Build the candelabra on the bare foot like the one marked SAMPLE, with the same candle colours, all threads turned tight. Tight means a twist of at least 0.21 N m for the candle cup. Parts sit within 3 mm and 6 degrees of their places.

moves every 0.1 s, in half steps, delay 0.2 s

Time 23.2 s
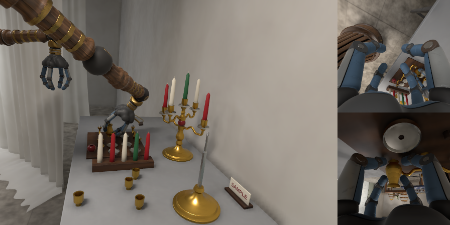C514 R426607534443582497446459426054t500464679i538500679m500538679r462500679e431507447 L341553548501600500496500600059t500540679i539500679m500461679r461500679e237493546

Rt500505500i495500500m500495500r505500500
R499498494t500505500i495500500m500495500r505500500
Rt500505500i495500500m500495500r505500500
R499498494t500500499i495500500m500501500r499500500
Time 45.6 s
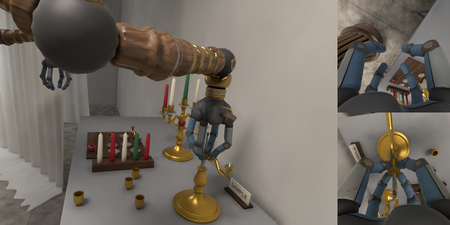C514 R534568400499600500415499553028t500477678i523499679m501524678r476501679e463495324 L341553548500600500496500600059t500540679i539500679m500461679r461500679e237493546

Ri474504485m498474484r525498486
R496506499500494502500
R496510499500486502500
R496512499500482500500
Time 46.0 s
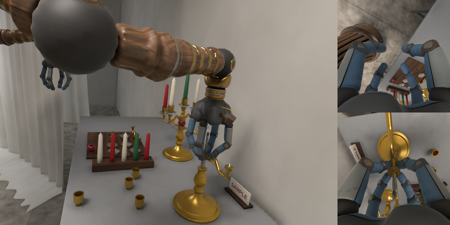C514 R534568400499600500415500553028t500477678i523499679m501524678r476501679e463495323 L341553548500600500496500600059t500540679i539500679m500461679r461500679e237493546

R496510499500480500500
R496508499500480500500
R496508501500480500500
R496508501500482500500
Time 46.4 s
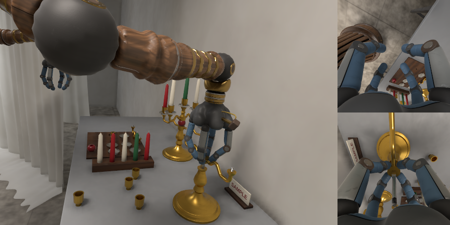C514 R534572400499600500409499541028t500477678i523500679m500524678r476500679e463495324 L341553548500600500496500600059t500540679i539500679m500461679r461500679e237493546

R496506499500484500500
R496504499
Ri475501485m501474484r526502485
hold
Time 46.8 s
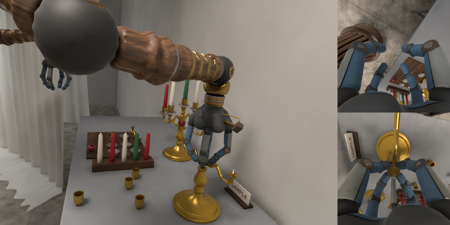C514 R534574400499600500404499529028t500477678i523502679m498524678r476498679e463495324 L341553548500600500496500600059t500540679i539500679m500461679r461500679e237493546

hold
R496496501500504500500
R496500501500510500500i475500486m503474484r526503485
R496502501500514500500
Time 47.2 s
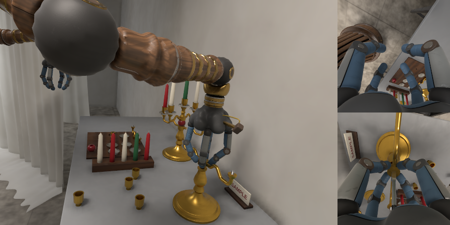C514 R534574400499600500404499529028t500477678i523502678m498524678r476498679e463495324 L341553548500600500496500600059t500540679i539500679m500461679r461500679e237493546

R496504501500516500500
R498508500500512500500
R498508500500506500500
R496504499
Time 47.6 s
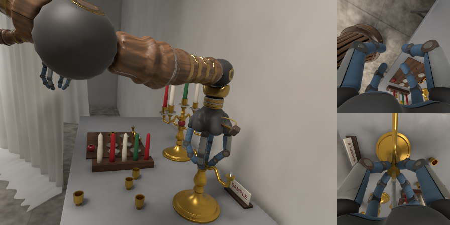C514 R534576400499600500408499539028t500477678i523501679m499524678r476500679e462497324 L341553548500600500496500600059t500540679i539500679m500461679r461500679e237493546

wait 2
Rt500512493i481500489m501480488r520502489
Rt500504498i493500497m500493497r507501497
R498494500t500499500i501500500m500501500r499500500
R498490500t500499500m500501500r499500500e509488504
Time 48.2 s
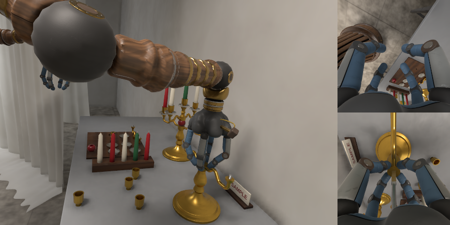C514 R534577400499600500409499540028t500477678i523500679m500524678r476500679e462498325 L341553548500600500496500600059t500540679i539500679m500461679r461500679e237493546

R498474500t500499500i501500500m500501500r499500500
R498450498t500498499i501500499m500502499r498500499
R498422498t500495500i506500500m500506500r495500500
R498402498t500489500i511500500m500511500r489500500
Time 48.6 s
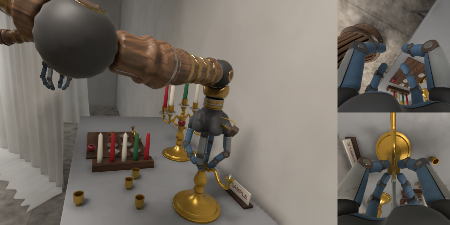C514 R534575400499600500409499540032t500475679i525500679m499526679r474500679e463496324 L341553548500600500496500600059t500540679i539500679m500461679r461500679e237493546

R498398500i510500500m500508501r491500500
R495406507e520452499
R485428526
R471454546
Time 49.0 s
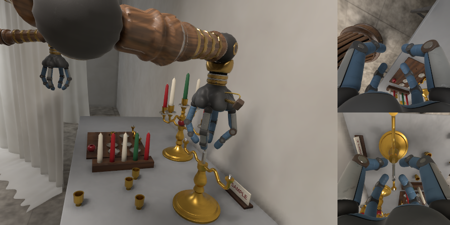C514 R534555400500600500409500541050t500465679i534500679m500535678r465500679e465489321 L341553548500600500496500600059t500540679i539500679m500461679r461500679e237493546

R450484561
R432508563
R417524558
R411532551e493532516
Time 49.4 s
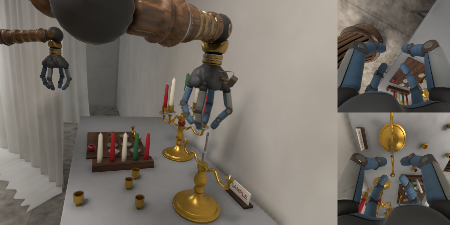C514 R528545409500600500409500540053t500463679i536500679m499536679r463500679e468484324 L341553548500600500496500600059t500540679i539500679m500461679r461500679e237493546

R409536550500498500500e493532516
R408536548e492536520
R408534548e491538523
R406532548e492536527
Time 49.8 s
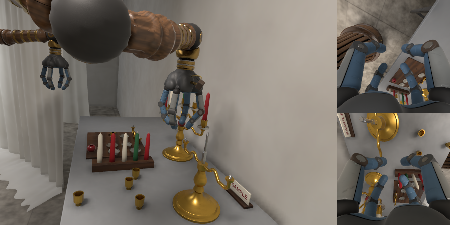C514 R509551422500600499408500540053t500463679i537500679m499536679r463500679e467492327 L341553548500600500496500600059t500540679i539500679m500461679r461500679e237493546

R406532548500498502500e493536530
R406530548e493536534
R406528546e494536536
R404528547
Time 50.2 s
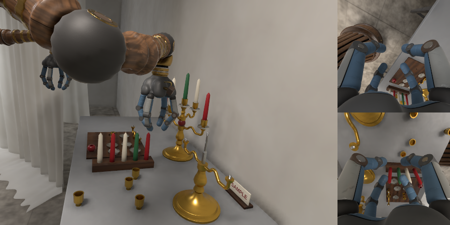C514 R488559433500600499408500539053t500463679i537500679m499536679r463500679e464500332 L341553548500600500496500600059t500540679i539500679m500461679r461500679e237493546

R406526548e498528544
R407522550502498500500e516500550
R408520554e519496557
R410518555
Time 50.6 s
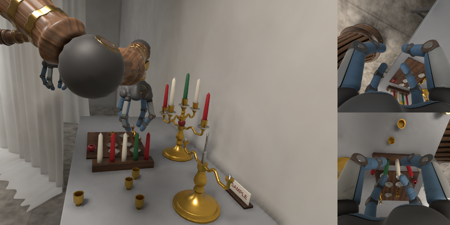C514 R468566444500600499408500539053t500463679i537500679m499536679r463500679e463507341 L341553548500600500496500600059t500540679i539500679m500461679r461500679e237493546

R413524557
R414532557500498502500
R418542554
R419552551
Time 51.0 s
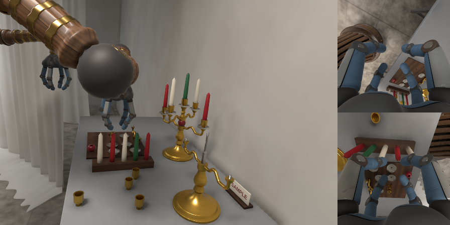C514 R448571457500600500408500538053t500463679i537500679m499536679r463500679e465510355 L341553548500600500496500600059t500540679i539500679m500461679r461500679e237493546

R422558546
R424560544502498500500
R430564545
R440568544
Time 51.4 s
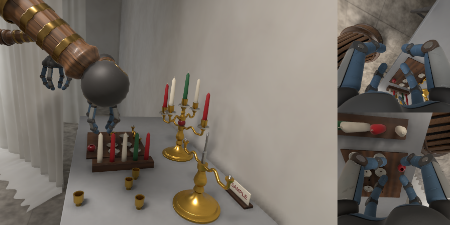C514 R430582469500600499407500538053t500463679i537500679m499536679r463500679e460519370 L341553548500600500496500600059t500540679i539500679m500461679r461500679e237493546

R462560531
R481546515
R495524503
hold
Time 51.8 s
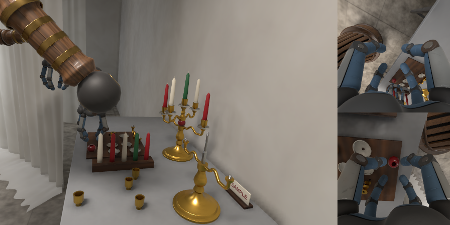C514 R417597479500600499407500537053t500463679i537500679m499536679r463500679e453526382 L341553548500600500496500600059t500540679i539500679m500461679r461500679e237493546

hold
hold
hold
hold
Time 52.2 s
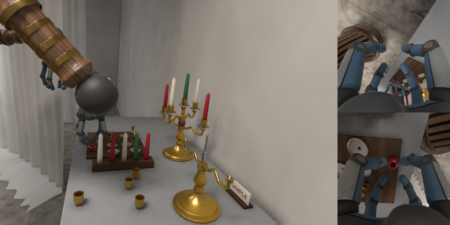C514 R416600480500600500407500537053t500463679i537500679m499536679r463500679e452527382 L341553548501600500496500600059t500540679i539500679m500461679r461500679e237493546

R502500498
R503500495
hold
hold
hold
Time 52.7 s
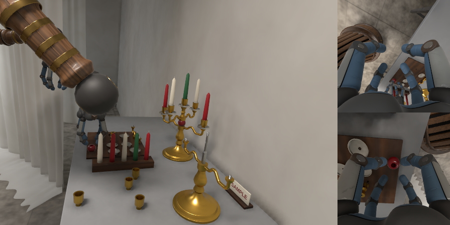C514 R417600479500600500407500537053t500463679i537500679m499536679r463500679e452527381 L341553548501600500496500600059t500540679i539500679m500461679r461500679e237493546

R502520498
R502540498
R502544498
R501538496
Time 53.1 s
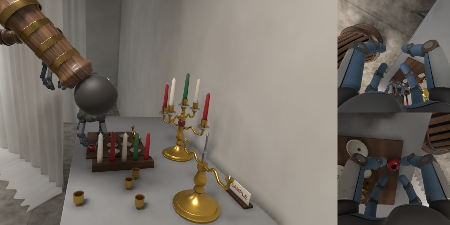C514 R417603479500600500407500537053t500463679i537500679m499536679r463500679e452527381 L341553548501600500496500600059t500540679i539500679m500461679r461500679e237493546

R499520496
R500504498
hold
hold
